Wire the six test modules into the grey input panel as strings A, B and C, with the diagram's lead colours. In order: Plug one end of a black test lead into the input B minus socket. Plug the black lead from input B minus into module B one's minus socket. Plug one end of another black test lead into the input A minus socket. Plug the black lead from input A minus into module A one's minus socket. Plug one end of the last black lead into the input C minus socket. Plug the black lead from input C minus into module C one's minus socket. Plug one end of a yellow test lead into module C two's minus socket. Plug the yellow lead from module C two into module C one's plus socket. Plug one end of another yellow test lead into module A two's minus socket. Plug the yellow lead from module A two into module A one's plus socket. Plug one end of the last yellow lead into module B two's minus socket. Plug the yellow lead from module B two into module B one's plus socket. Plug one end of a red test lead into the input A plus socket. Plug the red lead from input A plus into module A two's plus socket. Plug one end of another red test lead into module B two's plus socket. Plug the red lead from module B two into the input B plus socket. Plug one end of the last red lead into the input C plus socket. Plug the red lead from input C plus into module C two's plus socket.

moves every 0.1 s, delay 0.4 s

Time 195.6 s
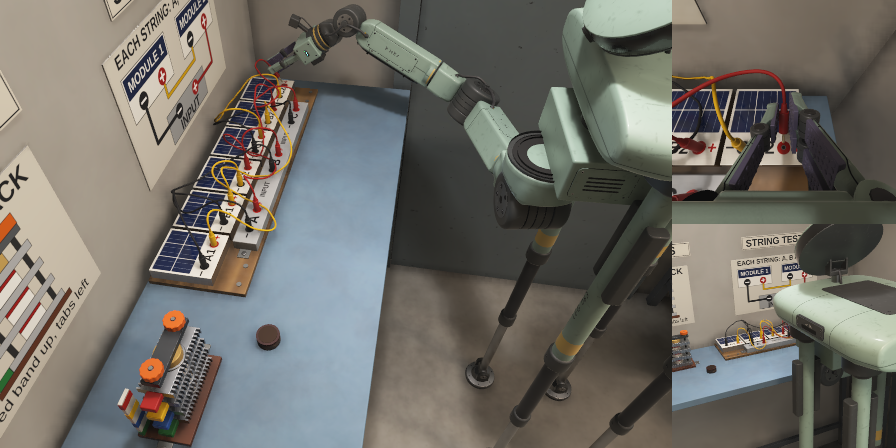C546 R454677561419558514517500599011e576671508

R500505500
R501504500500500499500
R502503499499500496500
R504501499498500494500
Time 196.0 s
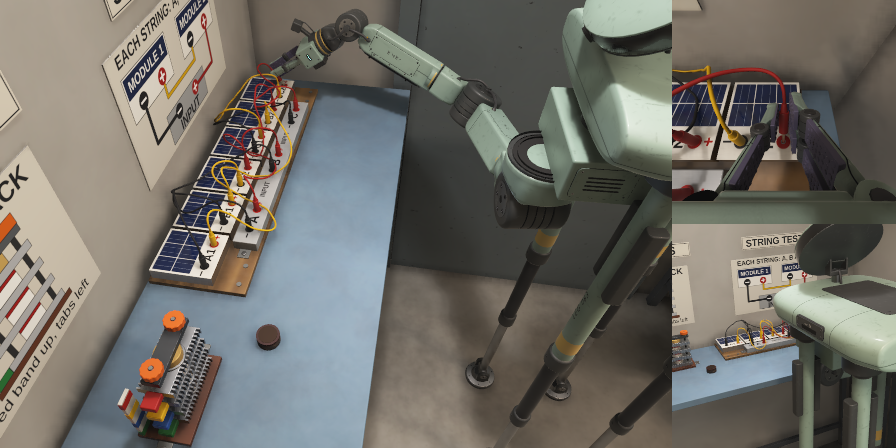C546 R455679561419558514517500599011e578673508

R506500499498500493500
R507500499498500493500
R506501499498500492490
R506502499498500492500
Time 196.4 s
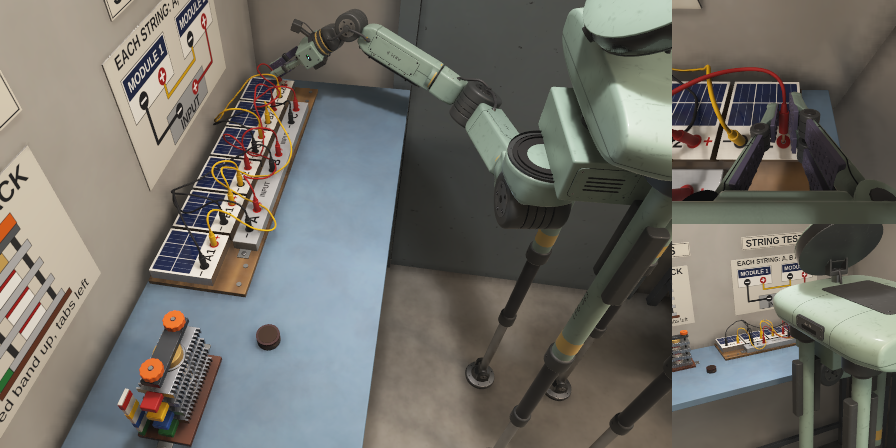C546 R455679560420559514517500599012e578673508

R506502499499500493500
R505503499499500494500
R504503499499501495500
R503502499499500496500
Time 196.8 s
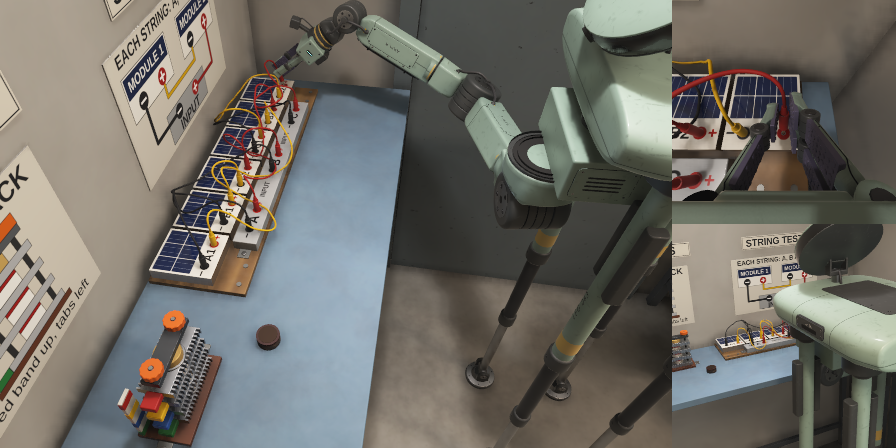C546 R458678560426566512516500599012e576668508

hold
hold
R500501500
R500502500
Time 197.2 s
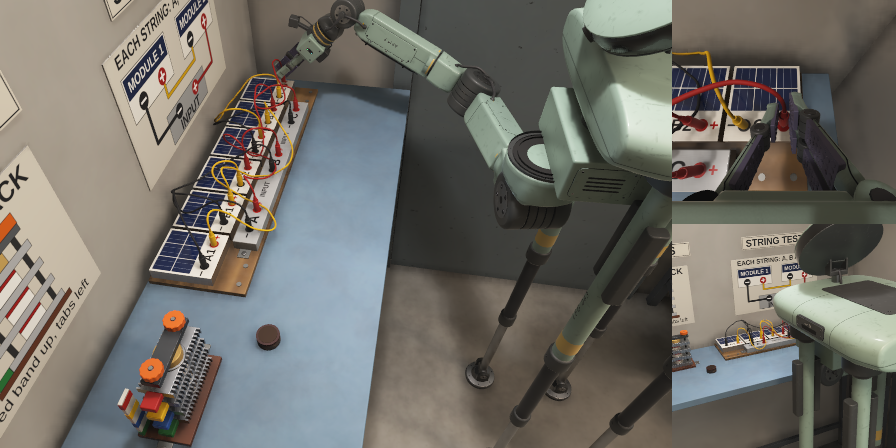C546 R459679560431571512517500599011e575665508

R500506500
R500510500
R500513500
R500513500
R500515500
R500514500
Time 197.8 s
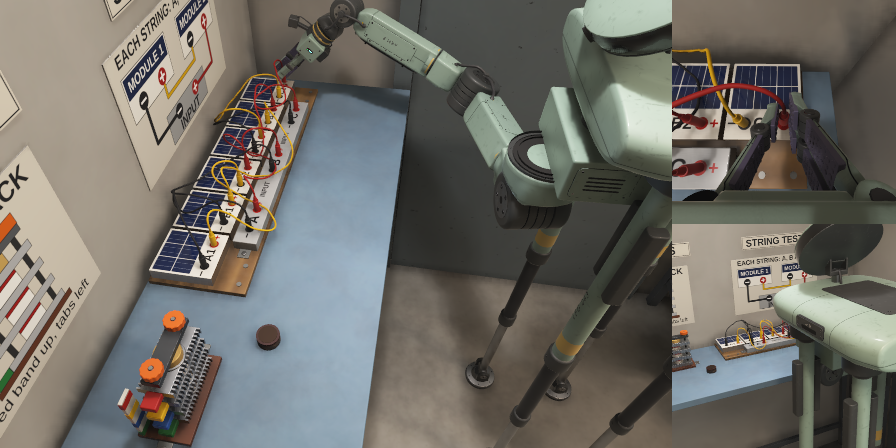C546 R459679560431572512516500599011e575664508

R499514500
hold
R499510501
R499506501
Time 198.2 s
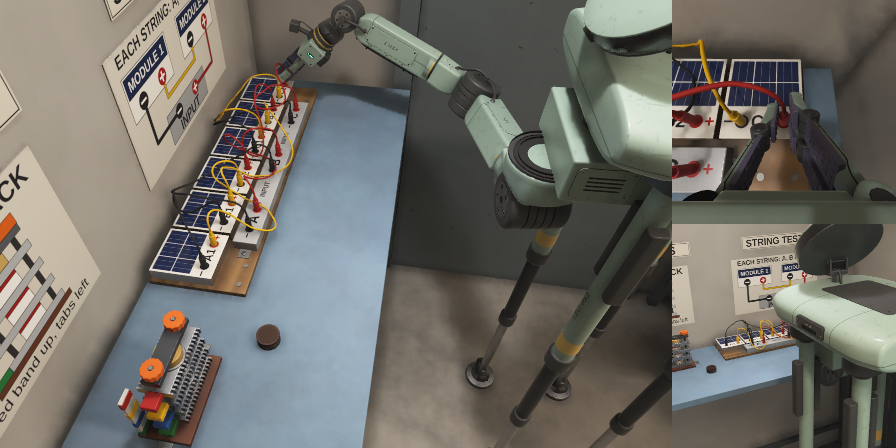C546 R460682560430571512516500599011e576666508

R499503501
R499501500
hold
hold
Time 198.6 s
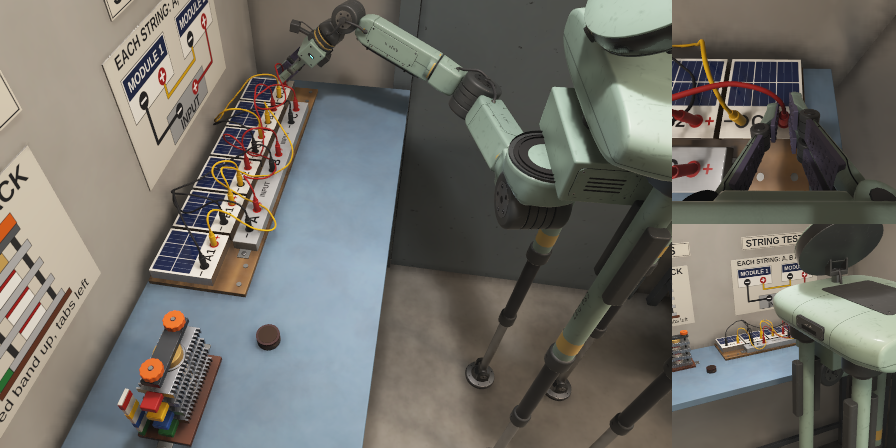C546 R460682560430571512516500599011e576667508

R500500500500501500510
R500500500500501500509
hold
R499500500
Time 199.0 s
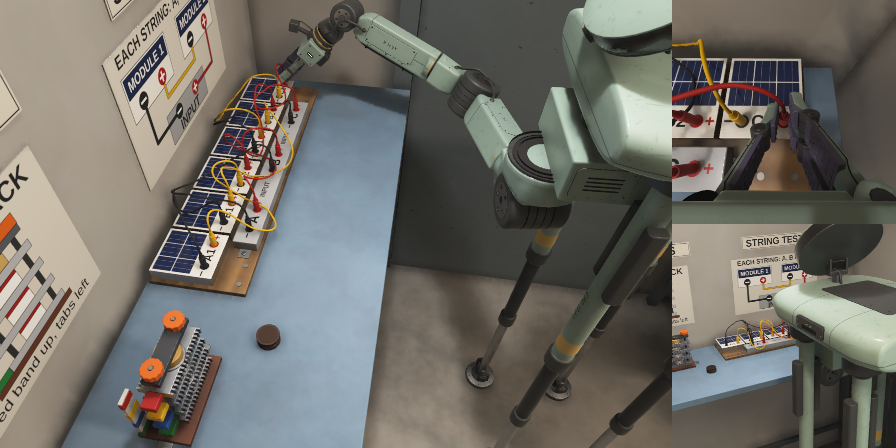C546 R460682560431572511516500599011e575666508

R502493500500499499500
R507480499500499498500
R514465498499500497500
R521454496499501497500
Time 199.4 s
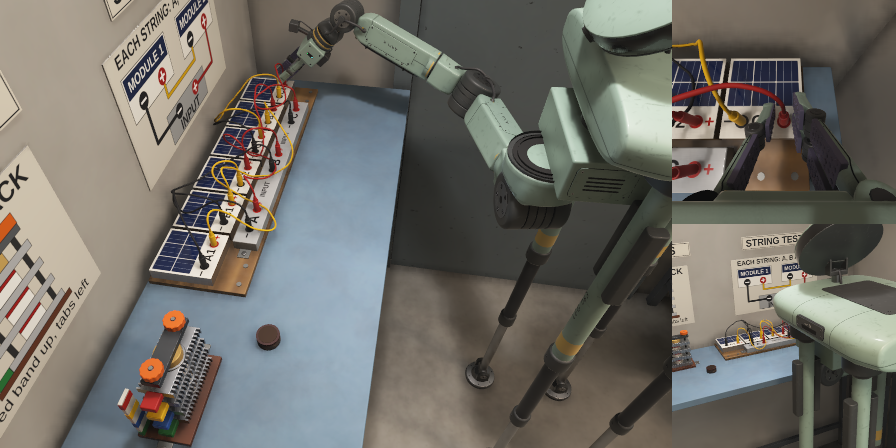C546 R460682560431572512517500599020e575666508

R529450495499500496500
R537452493499500495500
R542458492499500494510
R546465491499500495500
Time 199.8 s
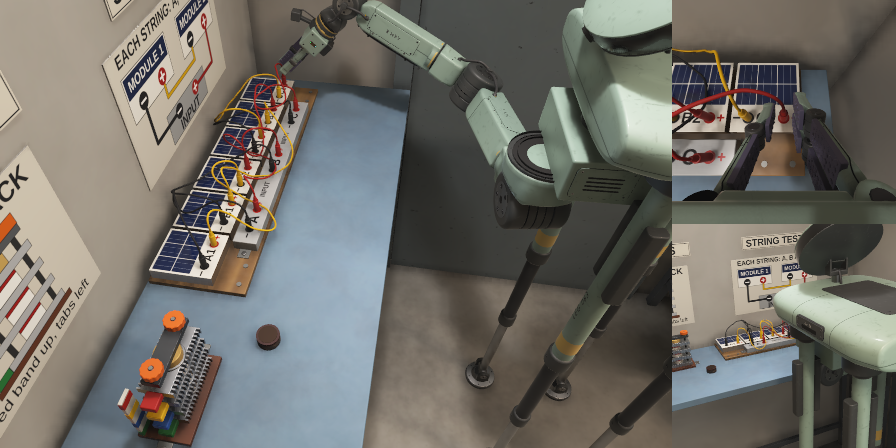C546 R464670559434574511517500599020e577658508

R546472491499499495518
R542481492498499496500
R533489494499500497514
R526494496499500497500e515500498
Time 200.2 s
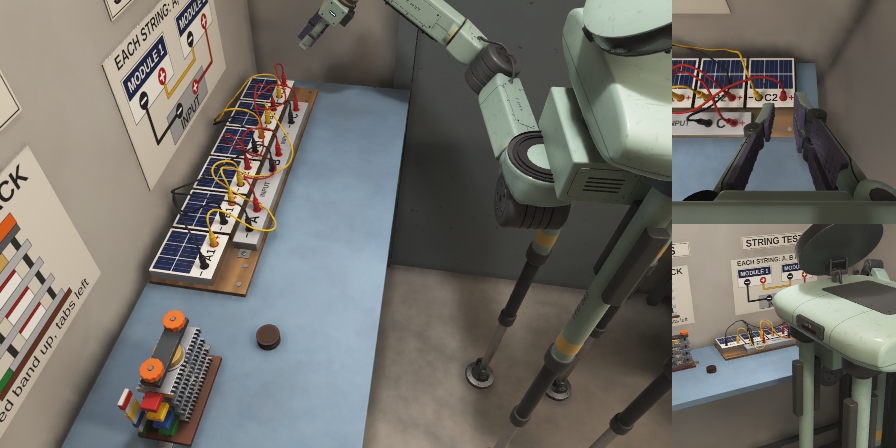C546 R481652556439579511517500598028e586647507

R516497497
R507499499
hold
R500500500
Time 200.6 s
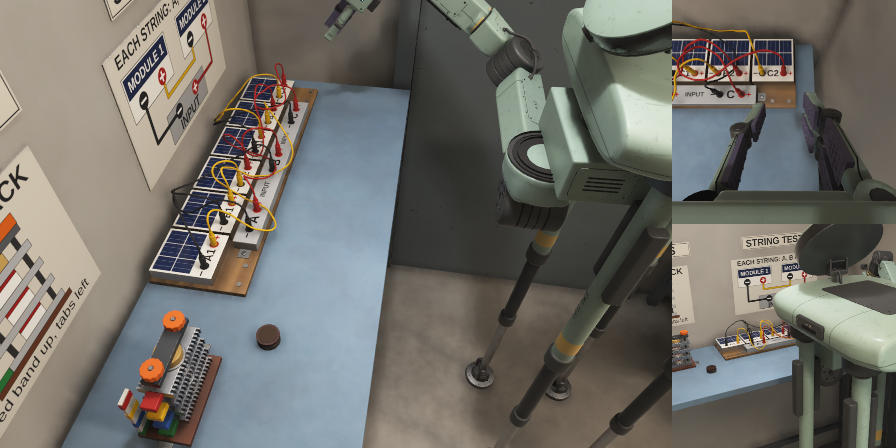C546 R494646554442581510517500599046e594644507

hold
hold
hold
hold
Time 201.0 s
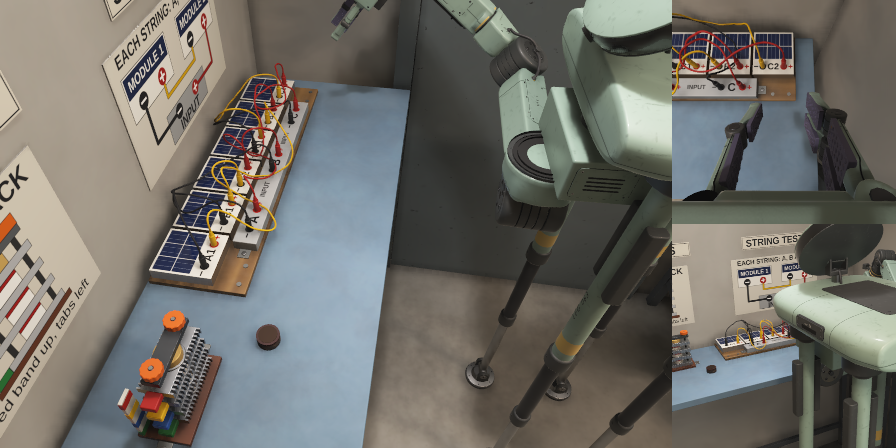C546 R497646553443582510517500599050e596645506

hold
hold
hold
hold
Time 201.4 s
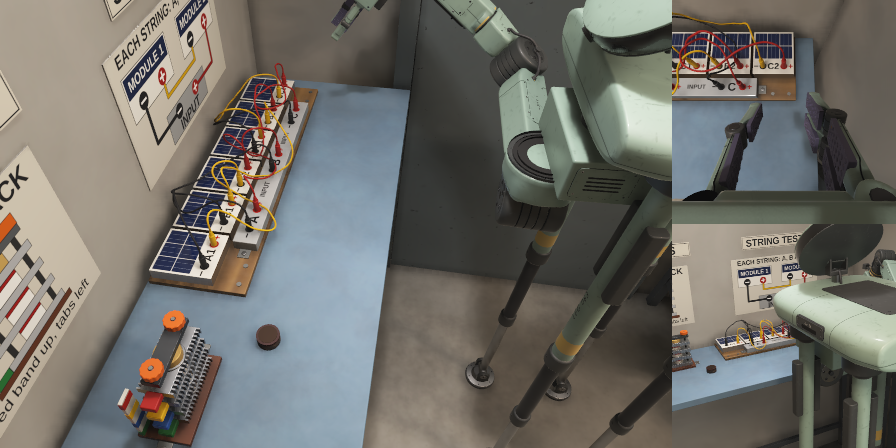C546 R497646553443582509517500599050e596645506

hold
hold
hold
hold
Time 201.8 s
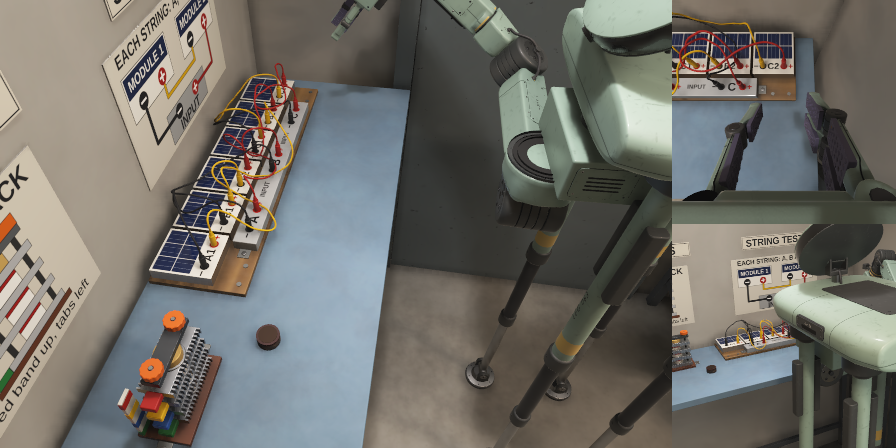C546 R497646553443582509517500599050e596645506

done
